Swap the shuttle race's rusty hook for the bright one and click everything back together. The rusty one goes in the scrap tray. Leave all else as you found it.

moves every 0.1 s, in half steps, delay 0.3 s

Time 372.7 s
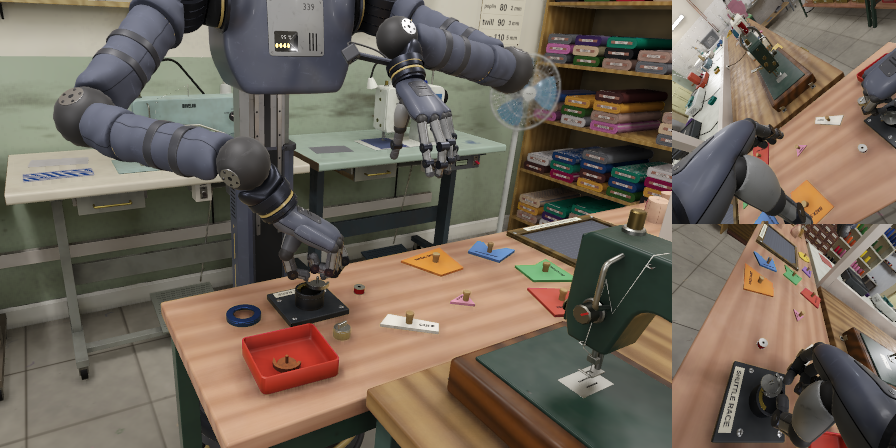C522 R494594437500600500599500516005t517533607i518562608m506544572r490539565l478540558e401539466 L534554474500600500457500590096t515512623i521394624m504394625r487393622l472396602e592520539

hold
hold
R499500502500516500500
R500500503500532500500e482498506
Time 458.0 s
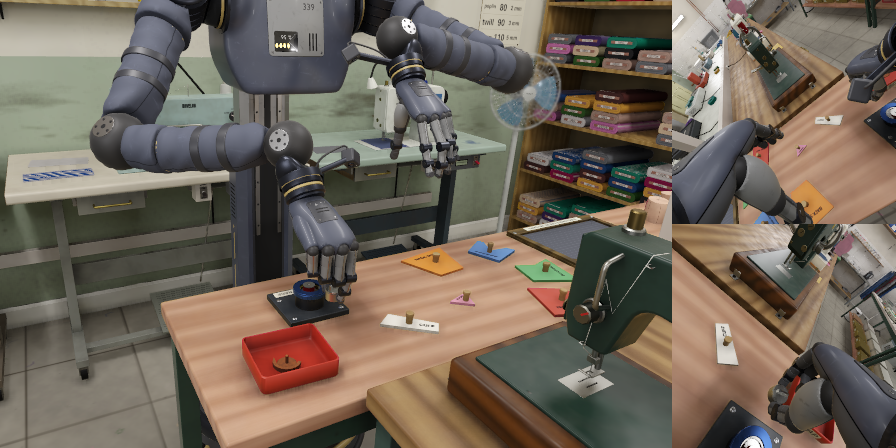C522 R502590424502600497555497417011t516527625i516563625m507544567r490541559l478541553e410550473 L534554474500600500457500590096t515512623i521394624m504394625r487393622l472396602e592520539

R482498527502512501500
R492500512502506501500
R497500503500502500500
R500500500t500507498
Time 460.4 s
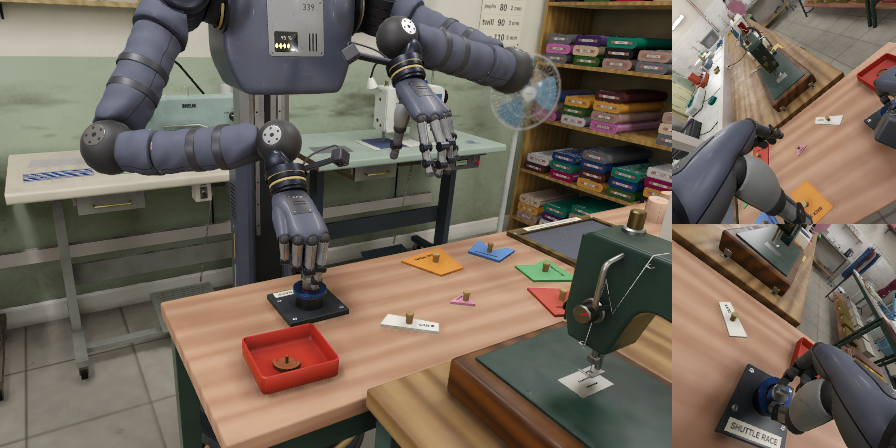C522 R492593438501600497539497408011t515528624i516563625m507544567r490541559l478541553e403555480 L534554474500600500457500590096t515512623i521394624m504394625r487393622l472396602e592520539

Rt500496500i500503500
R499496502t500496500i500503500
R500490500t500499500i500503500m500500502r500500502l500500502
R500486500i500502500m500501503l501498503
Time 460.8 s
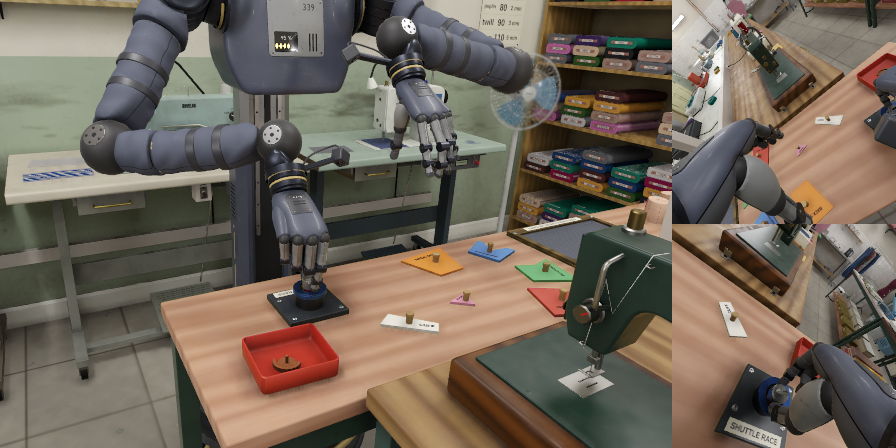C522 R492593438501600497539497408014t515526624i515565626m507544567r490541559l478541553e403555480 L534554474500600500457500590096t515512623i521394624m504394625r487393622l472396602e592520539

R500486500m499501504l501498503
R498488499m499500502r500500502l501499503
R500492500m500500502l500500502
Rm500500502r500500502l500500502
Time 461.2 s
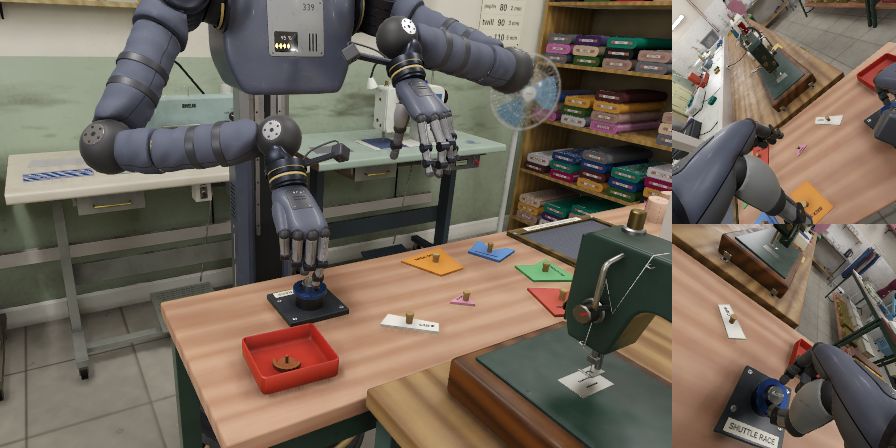C522 R492591438501600497539497408018t515524624i515569626m507545569r490541561l479539556e403554480 L534554474500600500457500590096t515512623i521394624m504394625r487393622l472396602e592520539

Rm500500502r500500502
R500500500m500500502l500500502
R500500500502498501500t500504500i500495500m500499502r500499502
R500502500504492501500t500505500i500494500r500499502
R501502498504488501500i500494499
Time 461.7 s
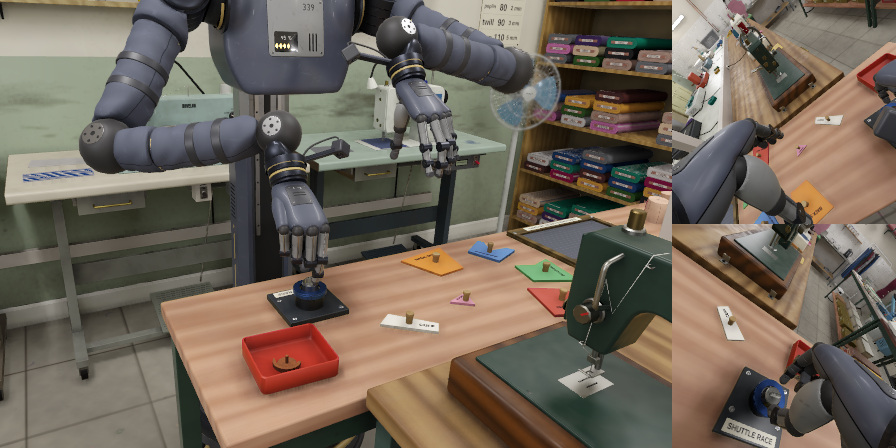C522 R492590438501600497539497408018t515524624i515569626m506544572r490541564l479539558e403554479 L534554474500600500457500590096t515512623i521394624m504394625r487393622l472396602e592520539

R500502500504490501500t499504500i500493499
R500502500502496501500t499504500
R500502500t500504500i500496500
Rt500504500i500497500
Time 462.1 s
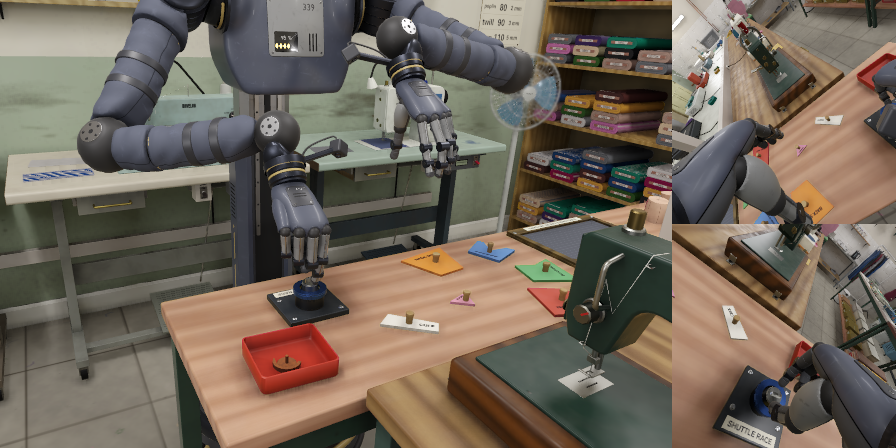C522 R493590438500600499544499410011t515528624i516564626m506543574r490540566l479539560e403553479 L534554474500600500457500590096t515512623i521394624m504394625r487393622l472396602e592520539

Rt500504500i500497500
R500502500t500504500i500496500
Rt500504500i500496500
Rt500504500i500496500
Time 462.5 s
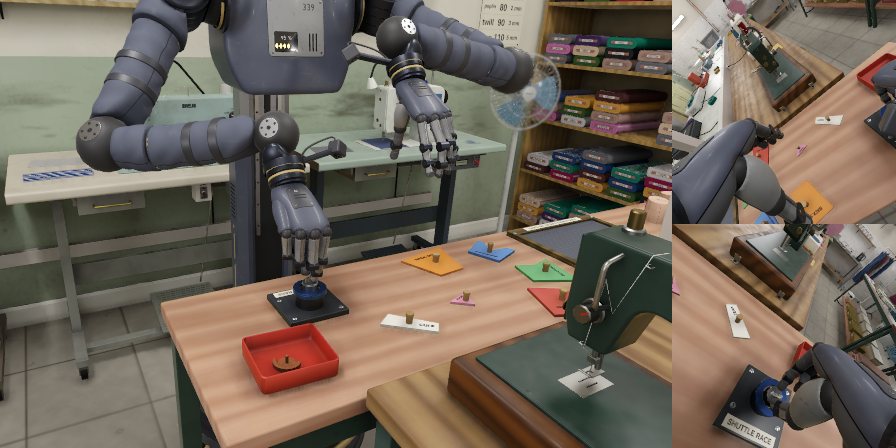C522 R492590438500600500546500411003t515533624i516558625m506543574r490540566l479539560e403553478 L534554474500600500457500590096t515512623i521394624m504394625r487393622l472396602e592520539

Rt500504500i501496500
R500502500t500504500i500500501
Rt500502499i500498499
Rt501505498i501493497m500500498r500500498l500501498
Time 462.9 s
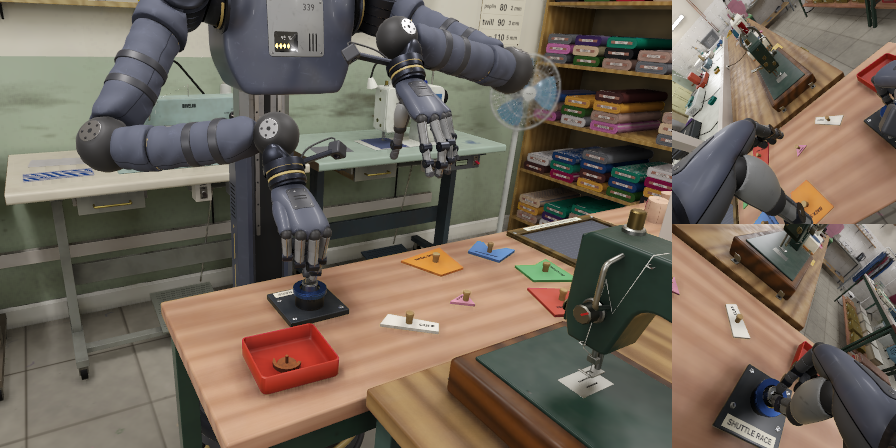C522 R492591438500600500546500411000t515537624i516555625m506543574r490540566l479539560e403553478 L534554474500600500457500590096t515512623i521394624m504394625r487393622l472396602e592520539

Rm500500497r500500497l501500497
Rt501506499i501493498m500500497l501500497
Rm500500497r500500497l501500497
R499504502m500500497r500500497
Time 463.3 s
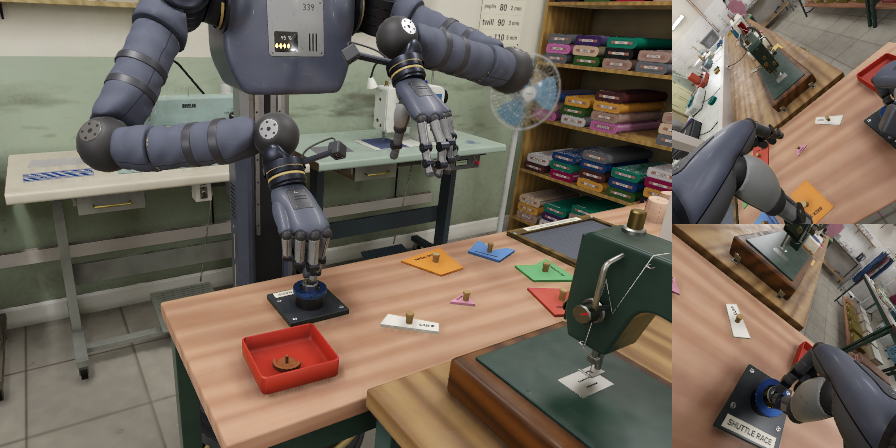C522 R492591438500600500546500411000t515539624i516554626m506543574r490540566l479539559e403553478 L534554474500600500457500590096t515512623i521394624m504394625r487393622l472396602e592520539

R499510502m500500497l500501498
R500520500
R499528502m500501498r499501498l500501499
R497536500
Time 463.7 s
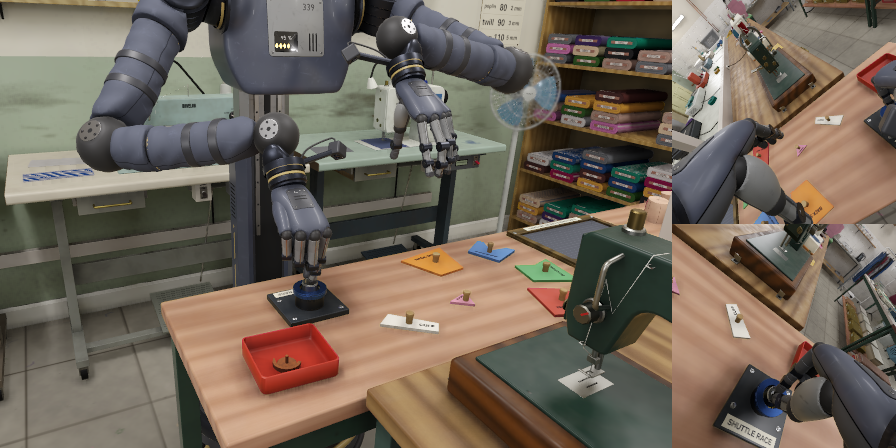C522 R492591438500600500546500411000t515539625i516553626m506544569r490540562l479539556e403553479 L534554474500600500457500590096t515512623i521394624m504394625r487393622l472396602e592520539

R497546500
R497552500
R497556500
hold
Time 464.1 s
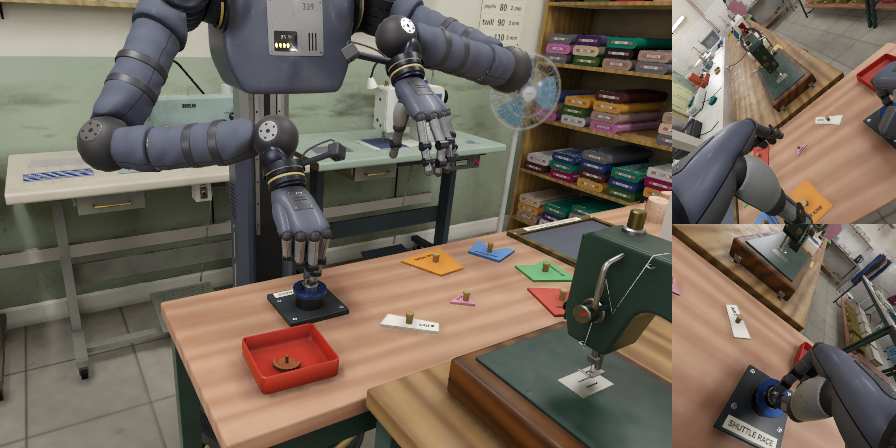C522 R493591438501600499546498411000t514539625i516553626m506544567r490541559l479540554e403553479 L534553475500600500457500590096t515512623i521394624m504394625r487393622l472396602e592520539

R502506491502500501500
hold
R504508493
Rt502509497r500501499l500500499 L499498502
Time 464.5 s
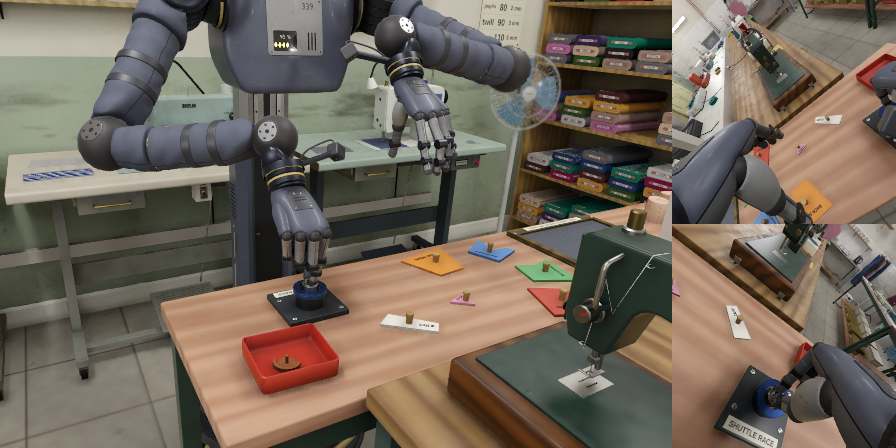C522 R493591438502600499546498411000t514539624i516553626m506545567r490541559l479541554e403553479 L534553475500600499457501590096t515512623i521394624m504394625r487393622l472396602e592520539

hold
hold
R501506496
R498504499
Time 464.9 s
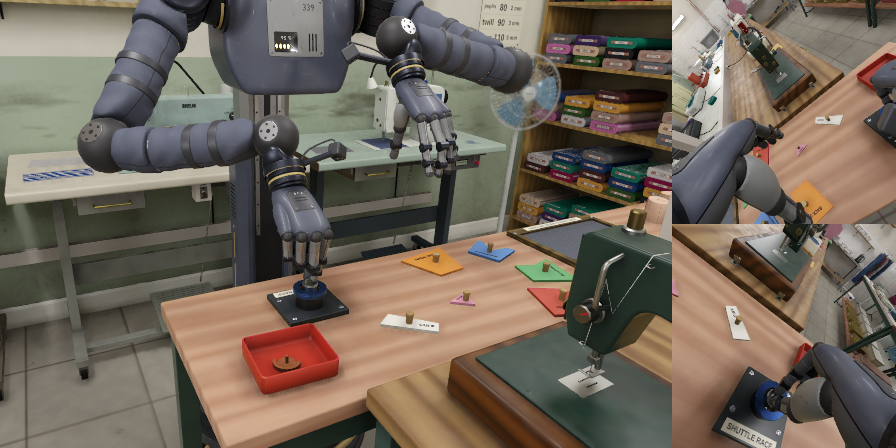C522 R493591438501600499546499411000t514537625i517550625m506545567r490541559l478541554e403553479 L534554474500600500457500590096t515512623i521394624m504394625r487393622l472396602e592520539

R500502500
hold
R500500500
R500498500502500501500
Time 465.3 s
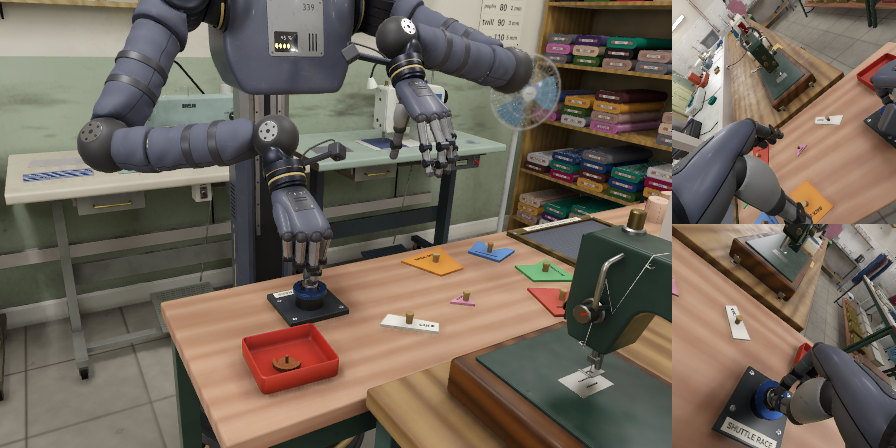C522 R493591438501600499546499411000t514536625i517550625m506545567r490542558l478541553e403553479 L534554474500600500457500590096t515512623i521394624m504394625r487393622l472396602e592520539

R501498498
R501496498
hold
Rt501506498i501496498
Rt501505499i500498499
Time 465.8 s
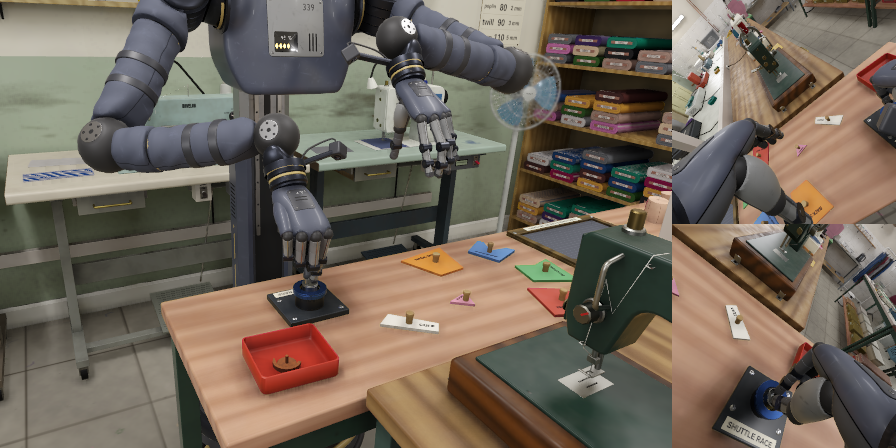C522 R493591438500600500546500411000t514537625i517551625m506545567r490542558l478541553e403553479 L534554474500600500457500590096t515512623i521394624m504394625r487393622l472396602e592520539

hold
R500500500t501505499
R500494500t501498500i500504501m500499501r500500502l501500502
R498486499t501486501i499517502m500499505l500500503
R496474499t501477501i499521501m500500506r500499506l500499503
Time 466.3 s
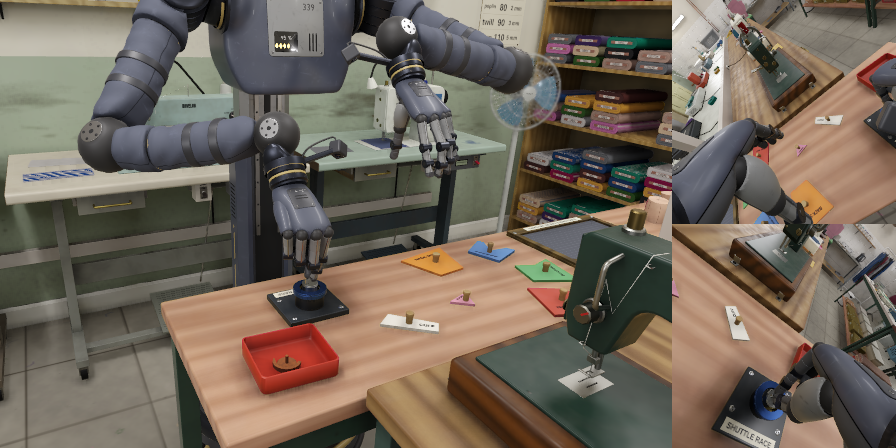C522 R493590437500600500546500411000t514539624i517550625m506545567r490542558l478541553e403553479 L534554474500600500457500590096t515512623i521394624m504394625r487393622l472396602e592520539

R490462499t500480500i498522500m500500506 L500500500
R474456496m500500502r500499504l500500502
R458454493m500500502
R441458492m500500501r500500501l501500502
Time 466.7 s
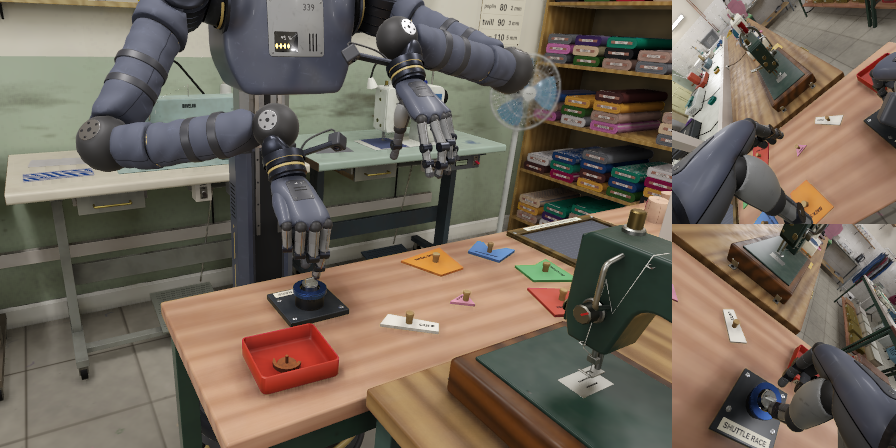C522 R492586437500600500546500411018t515523625i516568626m506544572r490541563l478540556e403552478 L534554474500600500457500590096t515512623i521394624m504394625r487393622l472396602e592520539

R428464492r500500501e432462500
R430472493
R440478493l500499501
R457486495
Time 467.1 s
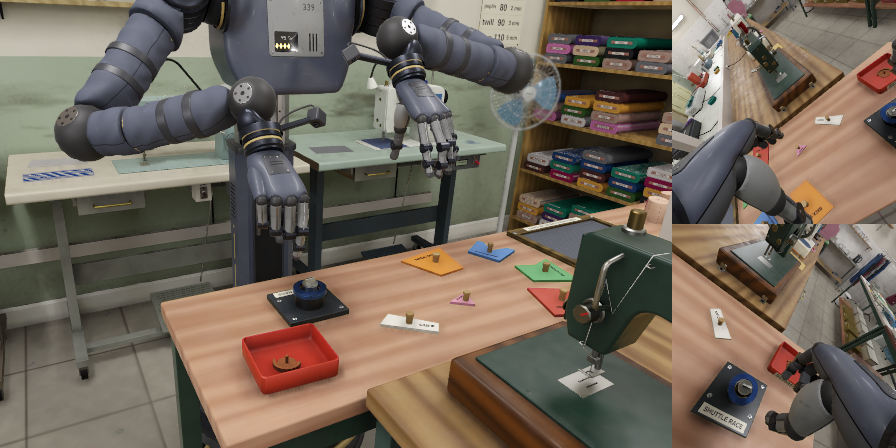C522 R482576436500600500546500411030t515516625i515578626m506544574r490540566l478540558e395548476 L534554474500600500457500590096t515512623i521394624m504394625r487393622l472396602e592520539

R475490495
R490496497
hold
hold
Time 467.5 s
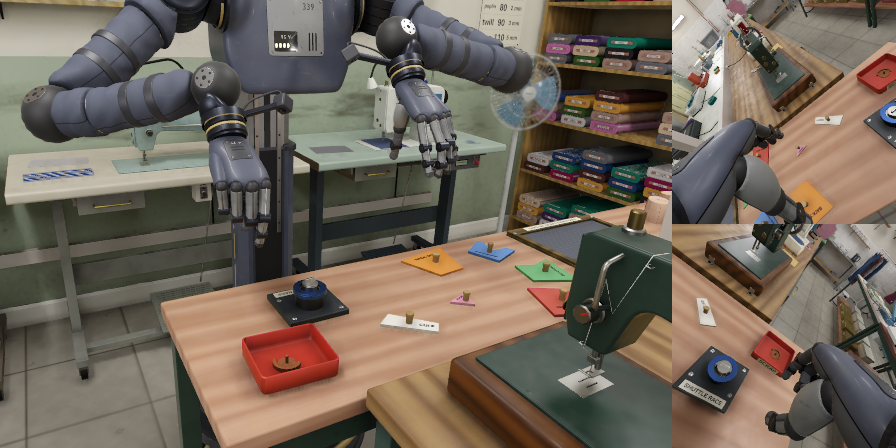C522 R470572435501600500546499411030t515516625i515578626m506544574r490540566l478539559e383541478 L534554474500600500457500590096t515512623i521394624m504394625r487393622l472396602e592520539

hold
hold
hold
hold
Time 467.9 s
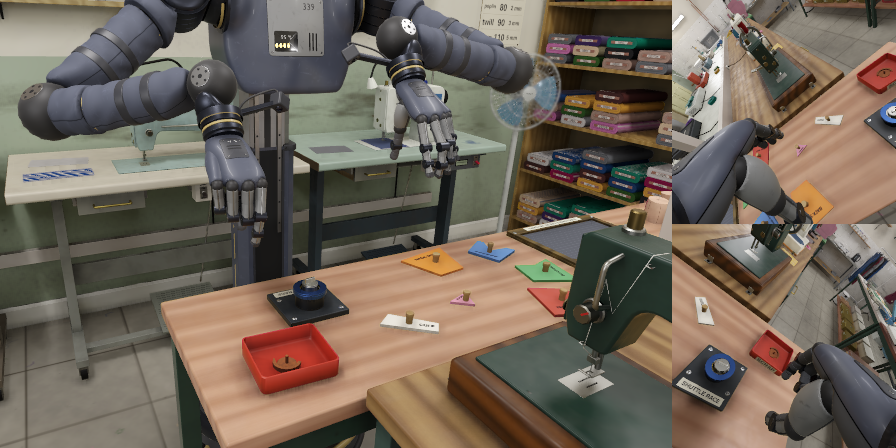C522 R469572434500600500546500411030t515516625i515578626m506544574r490540566l478539559e381540478 L534554474500600500457500590096t515512623i521394624m504394625r487393622l472396602e592520539

hold
hold
hold
hold
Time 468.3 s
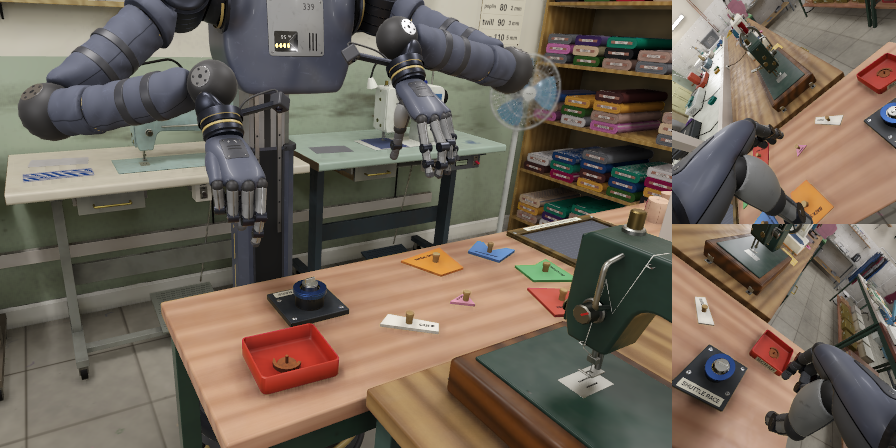C522 R469572434500600500546500411030t515516625i515578626m506544574r490540566l478539559e381540478 L534554474500600500457500590096t515512623i521394624m504394625r487393622l472396602e592520539

done
